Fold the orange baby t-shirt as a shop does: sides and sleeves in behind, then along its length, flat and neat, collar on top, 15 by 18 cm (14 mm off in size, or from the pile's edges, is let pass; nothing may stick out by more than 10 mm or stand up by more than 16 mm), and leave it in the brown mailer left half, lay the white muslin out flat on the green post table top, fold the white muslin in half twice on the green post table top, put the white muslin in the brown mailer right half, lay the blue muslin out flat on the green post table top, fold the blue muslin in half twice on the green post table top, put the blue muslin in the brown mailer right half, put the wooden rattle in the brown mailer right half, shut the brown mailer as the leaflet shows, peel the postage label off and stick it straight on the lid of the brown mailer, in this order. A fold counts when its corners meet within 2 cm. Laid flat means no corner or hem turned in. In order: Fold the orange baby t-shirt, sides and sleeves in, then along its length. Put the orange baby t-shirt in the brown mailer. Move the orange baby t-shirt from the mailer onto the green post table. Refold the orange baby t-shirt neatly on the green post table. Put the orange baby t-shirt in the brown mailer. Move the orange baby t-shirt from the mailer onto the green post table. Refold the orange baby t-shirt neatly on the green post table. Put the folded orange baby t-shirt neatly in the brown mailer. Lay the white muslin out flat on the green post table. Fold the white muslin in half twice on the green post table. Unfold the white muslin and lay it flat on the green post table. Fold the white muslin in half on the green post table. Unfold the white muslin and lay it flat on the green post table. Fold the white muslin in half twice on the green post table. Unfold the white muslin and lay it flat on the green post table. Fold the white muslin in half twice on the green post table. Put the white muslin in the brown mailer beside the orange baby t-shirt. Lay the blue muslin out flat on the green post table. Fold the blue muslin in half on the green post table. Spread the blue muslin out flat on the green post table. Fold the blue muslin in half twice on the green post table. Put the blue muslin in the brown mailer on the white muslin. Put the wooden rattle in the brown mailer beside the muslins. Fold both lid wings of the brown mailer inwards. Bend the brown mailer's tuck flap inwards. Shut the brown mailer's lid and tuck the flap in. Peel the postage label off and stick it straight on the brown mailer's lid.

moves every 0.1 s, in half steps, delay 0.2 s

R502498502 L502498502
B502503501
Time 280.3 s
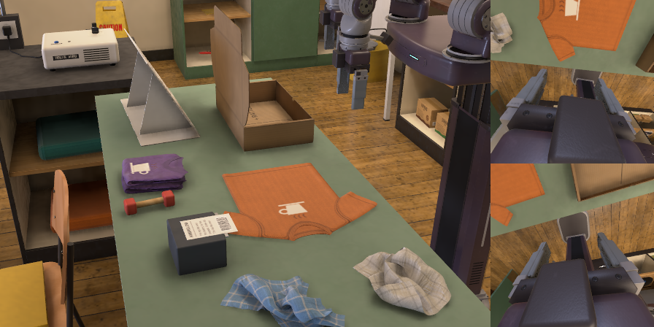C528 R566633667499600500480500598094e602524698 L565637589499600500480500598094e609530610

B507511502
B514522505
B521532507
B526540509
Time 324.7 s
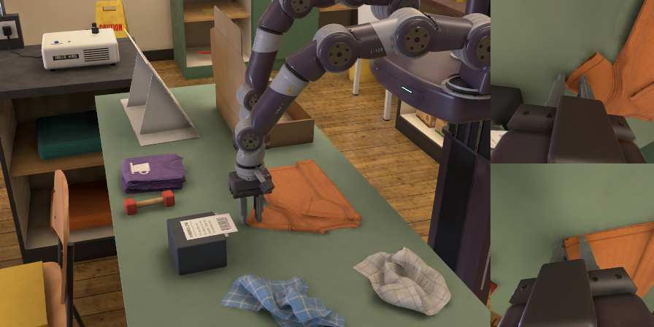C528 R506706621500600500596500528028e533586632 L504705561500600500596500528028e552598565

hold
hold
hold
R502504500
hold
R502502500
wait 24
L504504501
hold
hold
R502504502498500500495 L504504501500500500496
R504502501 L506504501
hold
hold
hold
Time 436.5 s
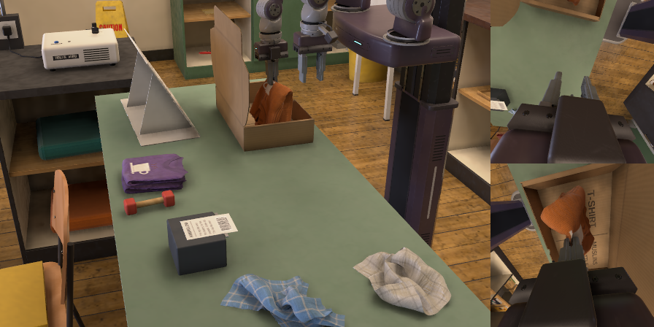C528 R523663697504600494404502472004e547545722 L547643642500600500596500528040e579526654

R513436504504500501500
R515436503505500503500
R515440505
R515444505504500501500
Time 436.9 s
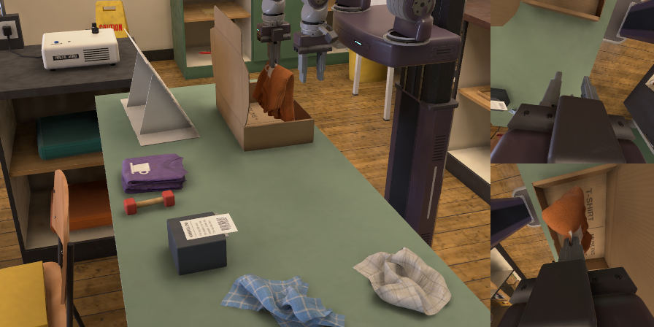C528 R525648698501600497404500473004e555535727 L547643642500600500596500528040e579526654

R513454504505500503500
R511464502505500503500
R507476503
hold
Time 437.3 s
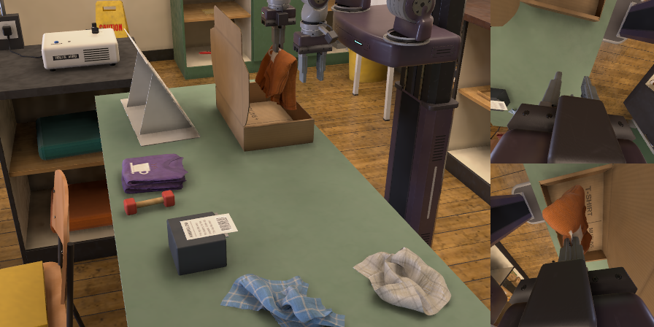C528 R527638698499600500404499473004e562529731 L547643642500600500596500528040e579526654

hold
hold
hold
hold
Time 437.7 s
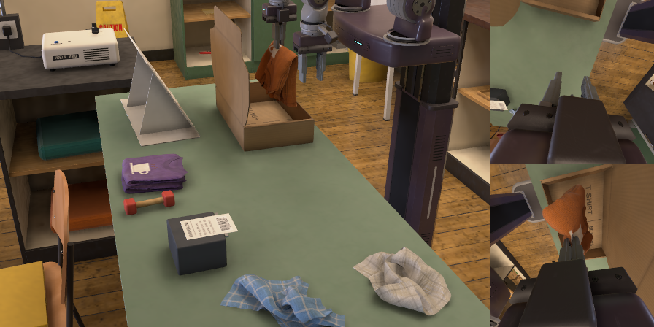C528 R527637698499600500404499473004e562529731 L547643642500600500596500528040e579526654

R503498504
hold
hold
hold
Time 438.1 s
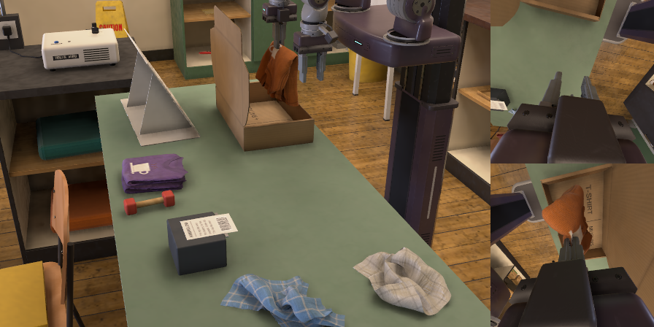C528 R528637698499600500404499473004e563529731 L547643642500600500596500528040e579526654

hold
hold
hold
hold
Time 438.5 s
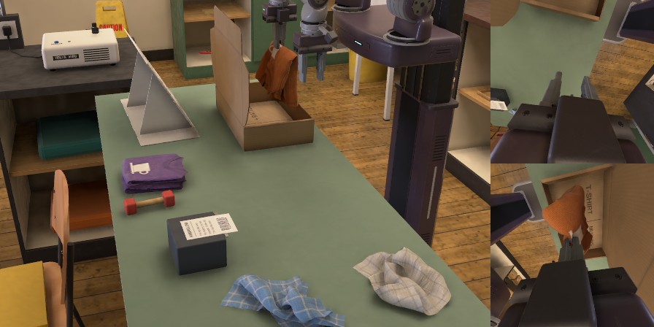C528 R528637698499600500404499473004e562529731 L547643642500600500596500528040e579526654

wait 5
B501504500
B503512500
B505521500
B507531500
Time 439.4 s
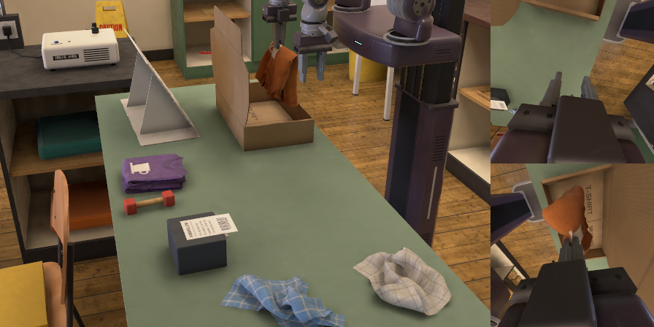C528 R528637697499600500404499473004e563529729 L547643641500600499596500528040e579526652

B509540500
B511547500
B513553501
B514558501
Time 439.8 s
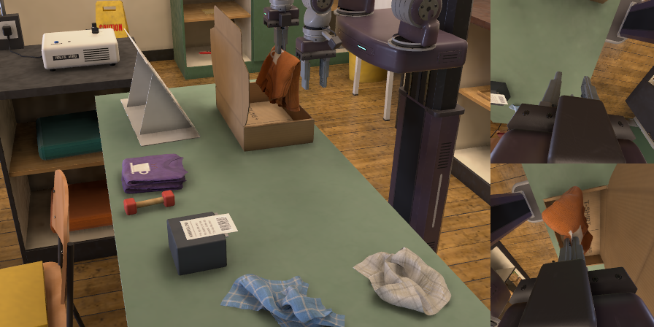C528 R528637679499600500404499473004e563529711 L548643623500600500596500528040e580526634

B515562500
L502498500 B516564500
B516565500
B515564500
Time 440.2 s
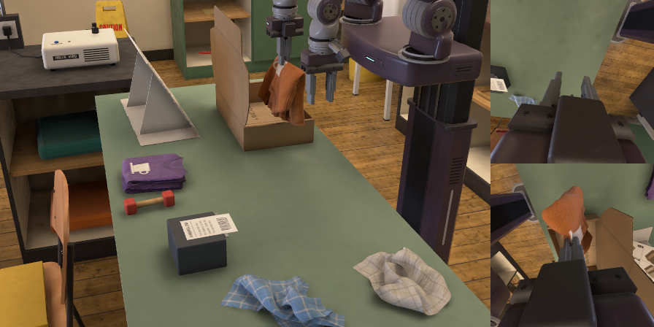C528 R529637651499600500404499473004e564529683 L549643595500600500596500528040e581526607

B514561501
B513557501
B513552500
B511546500
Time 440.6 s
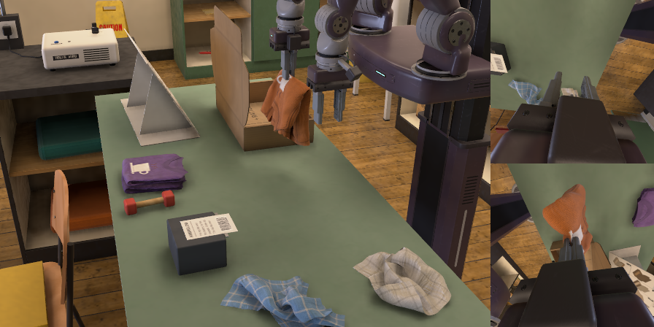C528 R531637622499600500404499472004e566529655 L551643566500600500596500528040e583526579

B509539500
B507530500
B505520500
B503511500
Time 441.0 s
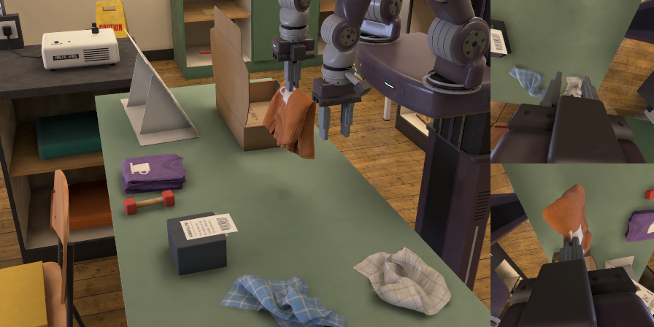C528 R532637604499600500404499472004e566529637 L551643548500600500596500528040e584526561

hold
hold
hold
hold
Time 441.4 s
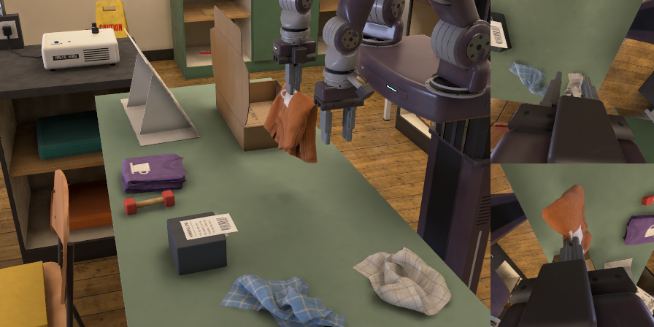C528 R532637602499600500404499472004e566529635 L551643546500600500596500528040e584526558

hold
hold
R511502504
R522504510
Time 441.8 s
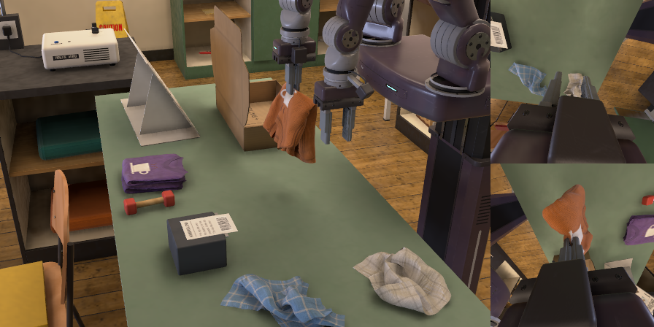C528 R532637601499600500404499472004e566529634 L551643545500600500596500528040e584526558

R533506512
R543510510
R549510511
R554510514
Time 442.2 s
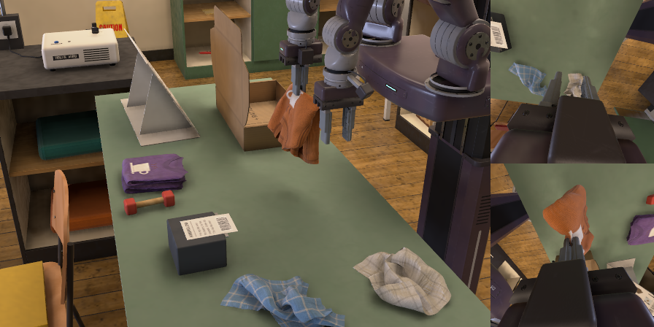C528 R538639603499600500404499472004e569528635 L551643546500600500596500528040e584526558

R554512516
R554514514
R551514513
R547514513
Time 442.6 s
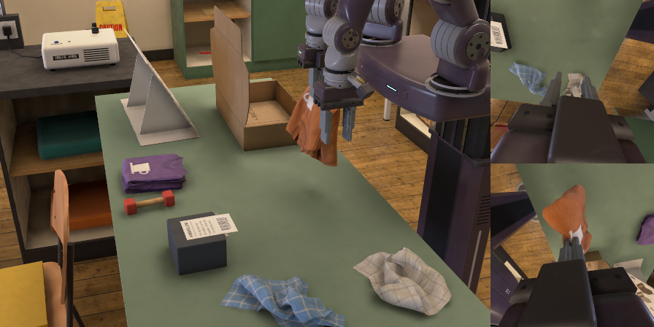C528 R550642606498600500404499472004e574527636 L551643546500600500596500528040e584526558

R543516512
R538520509
R534526508
R529530505
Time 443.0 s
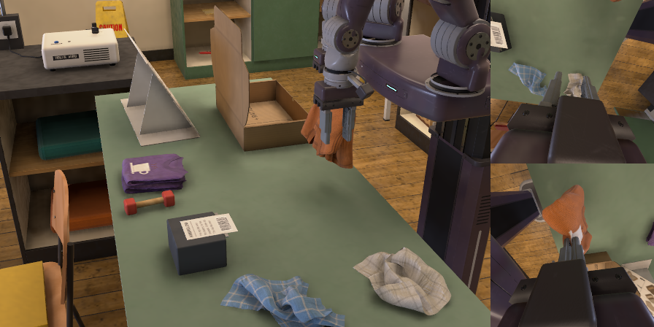C528 R559646608499600500404499472004e577527635 L551643546500600500596500528040e583526558

R527538501
R524546499
R520550496
R511548496
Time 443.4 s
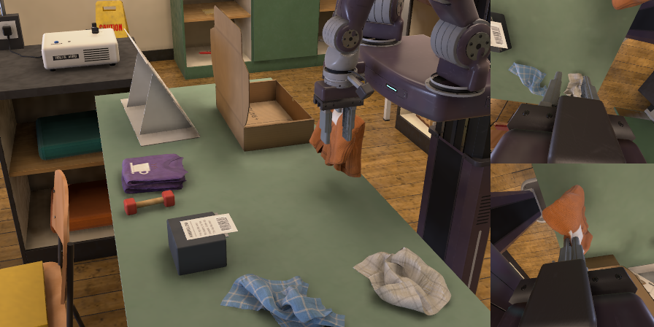C528 R565655608499600500404499472004e576532628 L551643546500600500596500528040e583526558

R501548494
R493548493
R482546493
R476542490
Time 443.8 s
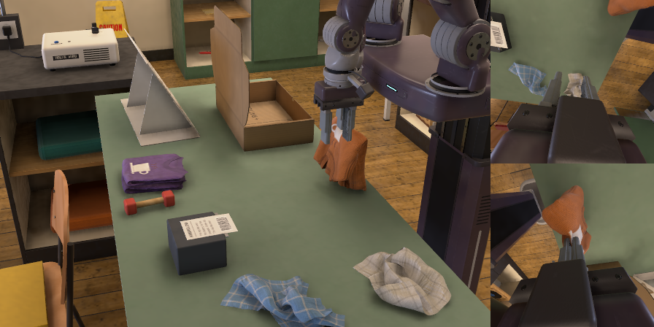C528 R565667607499600500404500472004e572541619 L551643546500600500596500528040e584526558

R473534489
R469524488
R463518487
R456514484
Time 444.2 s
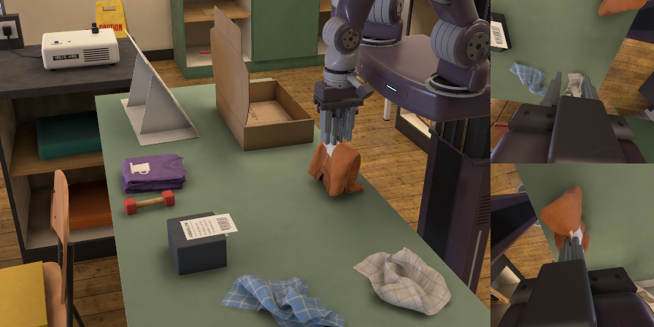C528 R559675604500600500404500472004e566549614 L551643546500600500596500528040e584526558

R452512485
R452512485
R454516484
R457518486
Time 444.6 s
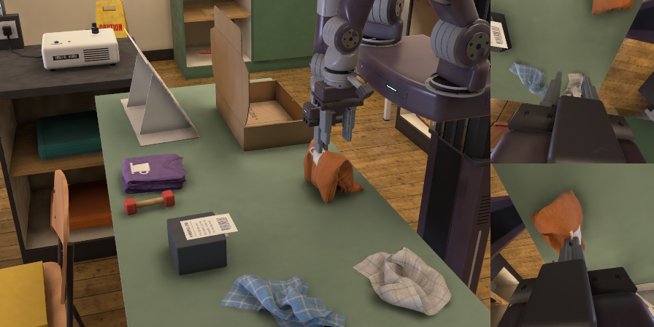C528 R548679600500600500404500472004e558554613 L551643546500600500596500528040e584526558

R457522490
R459526489
R461526489
R462528491
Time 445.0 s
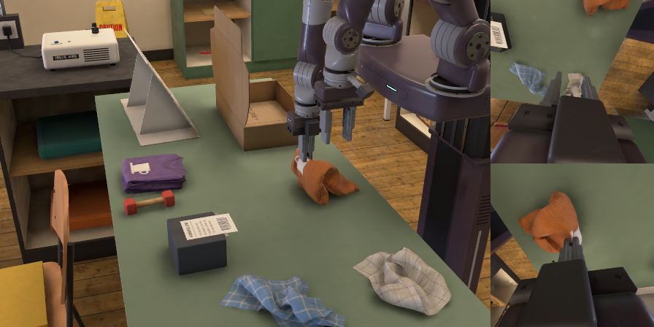C528 R539684597500600500404500472004e552560612 L551643546500600500596500528040e584526558

R464530493
R464530491
R464532491
R466532492
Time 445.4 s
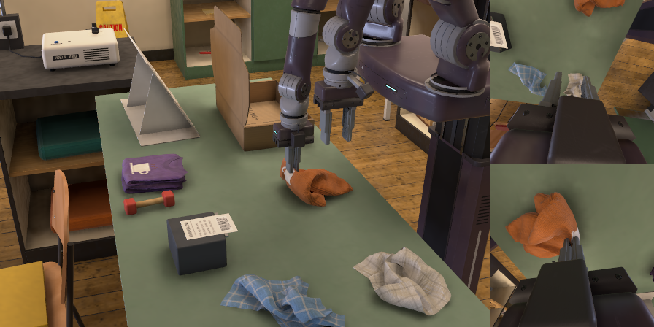C528 R530691595499600500404500472004e546568611 L551643546500600500596500528040e584526558

R470530493
R474526493
R479520496
R483514497
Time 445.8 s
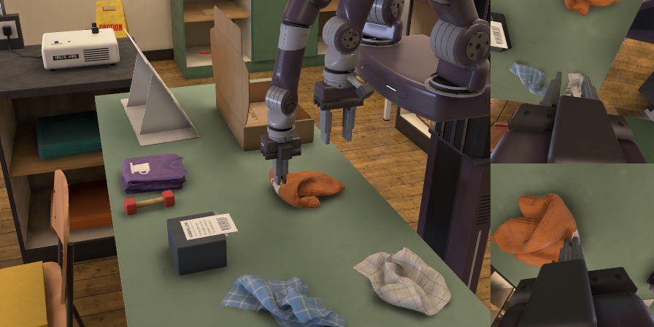C528 R523698593500600500404500472004e542576611 L551643546500600500596500528040e584526558

R492508500
R500502502
hold
hold
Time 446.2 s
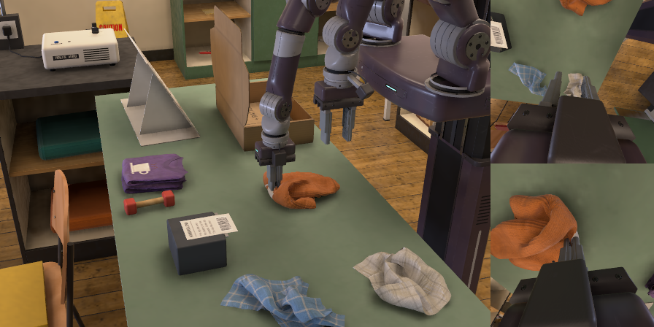C528 R520701592499600500404499472004e541579611 L551643546500600500596500528040e584526558

hold
R500496502500502500510 L501504508500500500507
R500494502500502500530 L500512512500500500517
R500490502500500500500 L497522519
R503480506500500500519 L497530525500498500523
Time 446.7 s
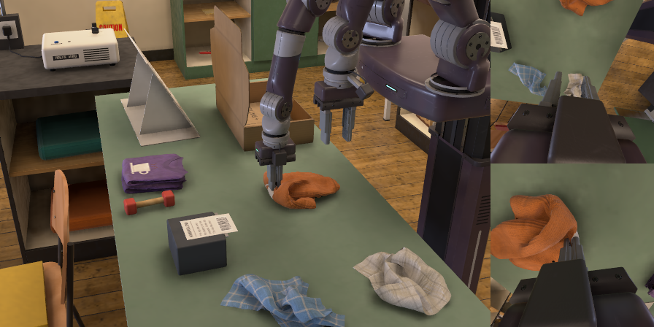C528 R520700592499600500404499473028e541579611 L551644546500600500596500528040e582526558

R505456515 L495544538
R507432525500500500508 L493552548500500500511
R510428533 L495546550
R517436535500500500503 L494534544500500502500
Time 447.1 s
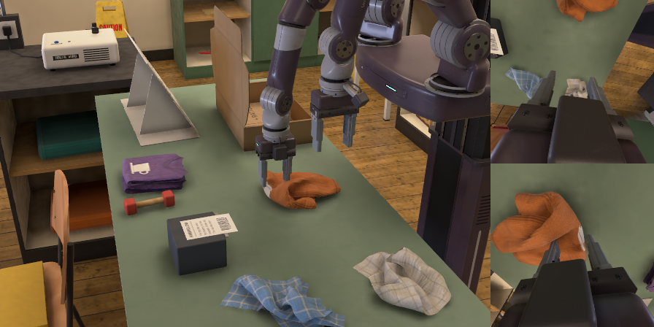C528 R521693594499600500404499473062e542570614 L550653553500600500596500529066e573532560

R526444540 L495526538
R532448543e513442524 L496520533500500502503e486510511
R539450547 L496516531
R542454549502500498504 L495516529
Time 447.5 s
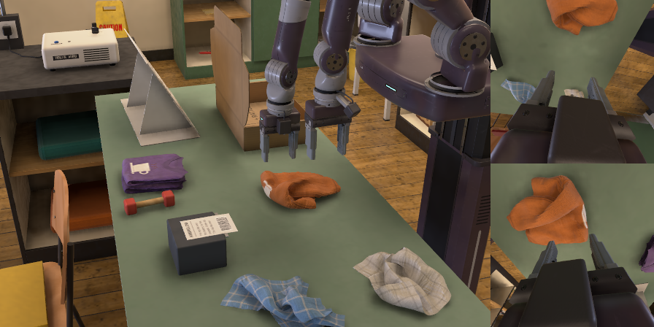C528 R525679602498600499404498473065e546556620 L548661562500600500596500529069e567537565

R539458546 L495514527
R536462542 L497512525
R531468533 L500510520500500500500
R521476523 L501506514
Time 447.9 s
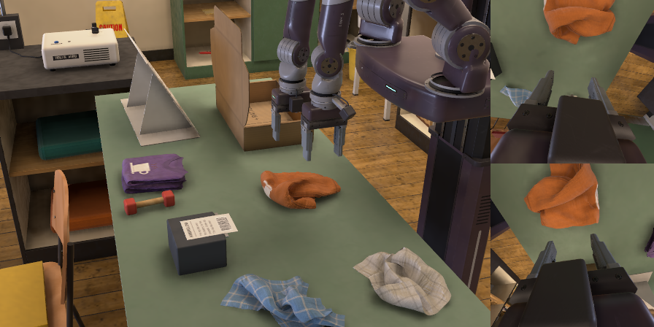C528 R533670612499600500404499473069e551545626 L547664568500600500596500529069e564540570

R513488514 L500502508
R505496505
hold
hold
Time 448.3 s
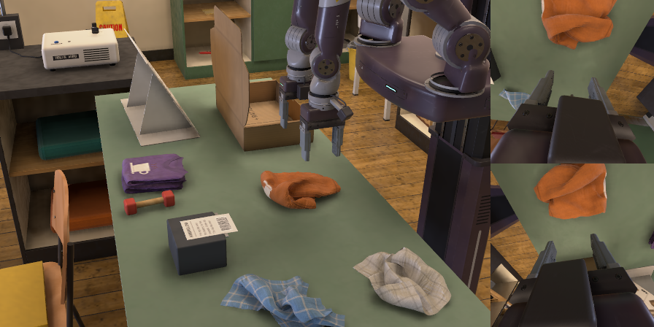C528 R537666616499600500404499473069e553542629 L546666571500600500596500529069e563541571

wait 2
L502498500
hold
L502500500
hold
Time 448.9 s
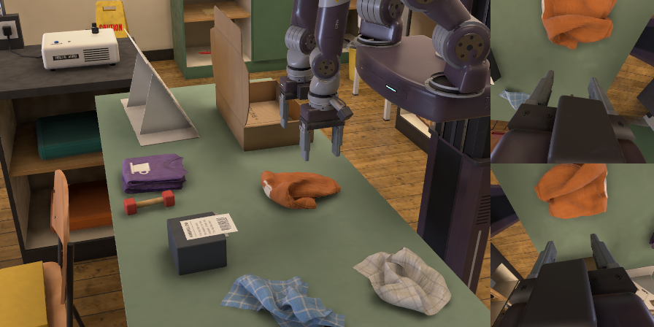C528 R537666616499600500404499473069e553542629 L546666571500600500596500529069e563541571

hold
hold
R511508502 L510508508
R521520502 L517518515
R531528502 L524528522
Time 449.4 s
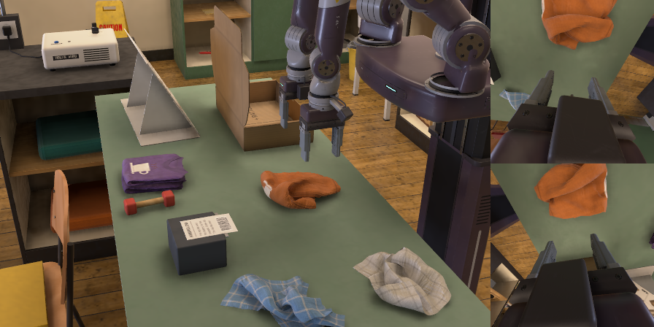C528 R537666616499600500404499473069e553542628 L547666571500600500596500529069e562542572

R537534503 L531534527
R542542504 L537540532
R545548504 L541546535
R546546506 L539544535
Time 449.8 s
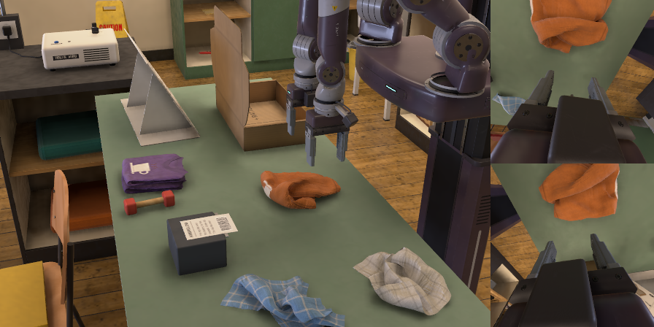C528 R544673617500600500404500473069e553548624 L552673576500600500596500529069e557548577

R542540506 L534540530
R533532504 L527532523
R525524501 L522524518
R514512501 L514512512
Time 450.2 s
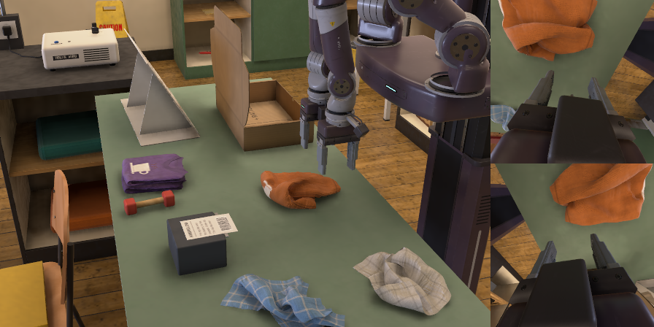C528 R553683618499600501404499473069e554557617 L560683583500600500596500529069e553558586

Re569510574 Le635502470
Re568506579 Le652498463
Re568506579
Re569506576
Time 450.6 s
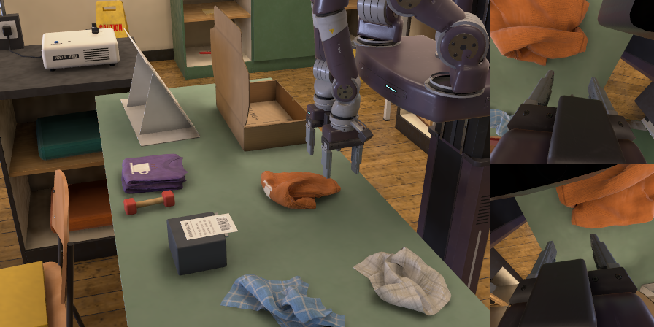C528 R555686618499600500404499473069e554559616 L560685586500600500596500529069e560558586

Re569506576
Re569506576
Re569506576
Re569506576
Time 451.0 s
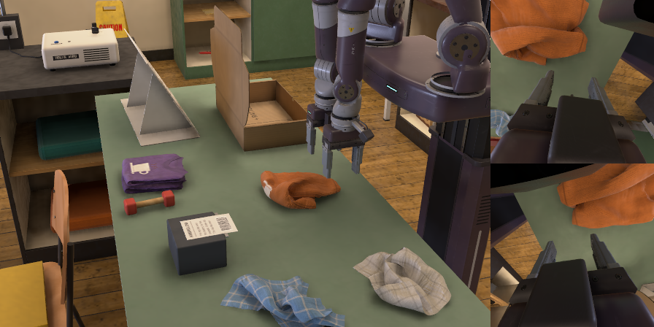C528 R556686617499600500404499473069e554559616 L562685585499600500596500529069e572560583

Re569506576
R504498499e569506576
Re564504571
Re562504572
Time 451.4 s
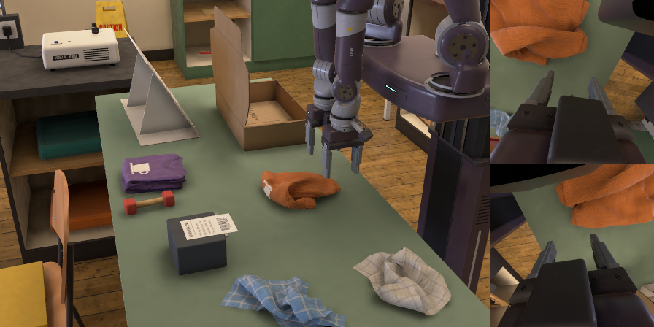C528 R555686618499600500404499473069e554559616 L562685585500600500596500529069e572560583

Re564504571
Re564504571
Re564504571
hold
hold
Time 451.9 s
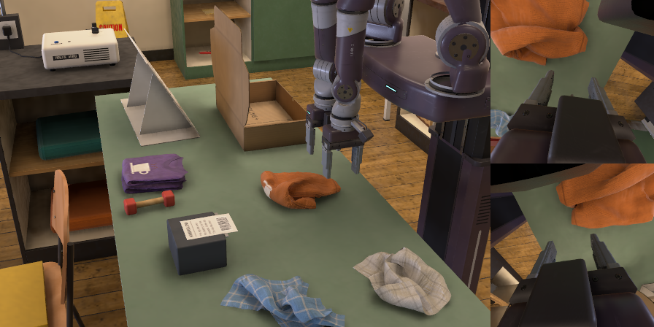C528 R555686618499600500404499473069e554559616 L562686585500600500596500529069e572560583

R501500504500500502497 L502506510500500500494
R498502511500500502489e500502502 L502514520500500500482e481512520
R495504519500500500500e488506512 L504522530e479520530
R492506524500500498478e478508514 L505528536500500500488e486528533
R492508524500500500500 L502534534e484534534
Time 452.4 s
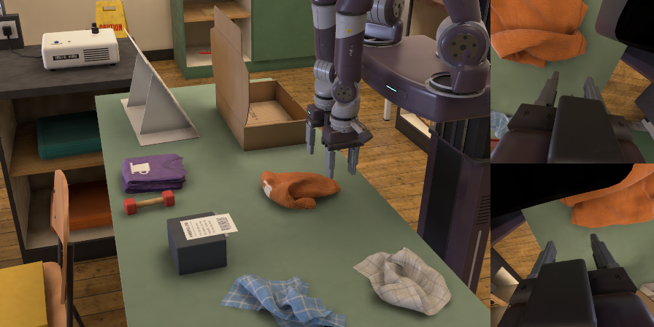C528 R555686619499600500404499473069e553560617 L562688588500600500596500529051e569563587

R494508520500500502470 L501540528500500502496e478540533
R495510515 L502544520
R494510511500500500495 L502542512502500500497
R498508509 L501534508
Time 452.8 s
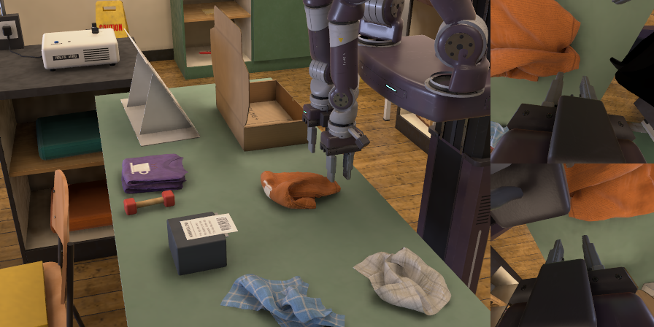C528 R553688624499600500404499473039e549562620 L562697595500600500596500529035e565572595

R499506504 L501526506
R500502502 L503514504
hold
hold
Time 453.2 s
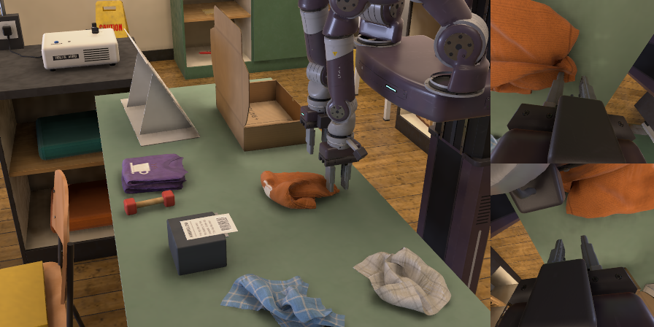C528 R552690625499600500404499473034e547564621 L562704597500600501596499529032e564578596

hold
hold
hold
R500500500
hold
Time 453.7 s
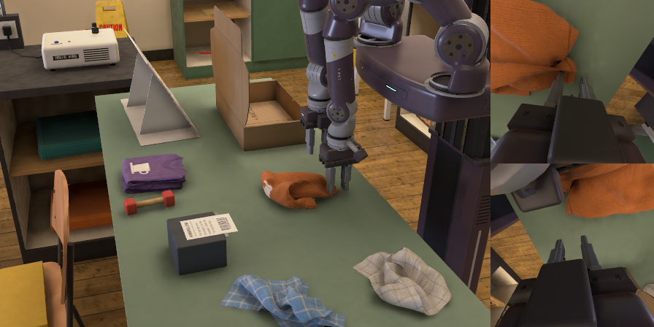C528 R552690625499600500404499473034e547564621 L562704597500600501596500529032e564578596

hold
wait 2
L502500500
L502502500
hold
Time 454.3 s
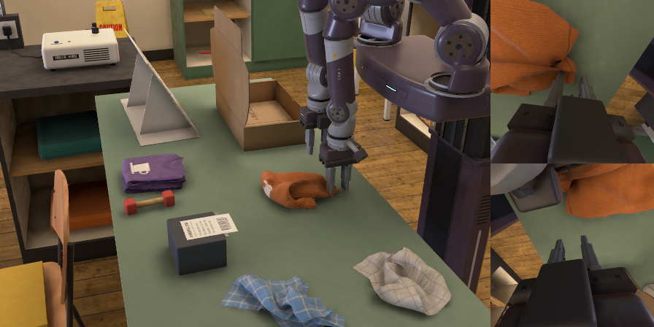C528 R551691625499600500404499473034e547564621 L562704597500600501596500529032e564578596

L502500500
L502500500
L502502500
hold
L500500500498500500496
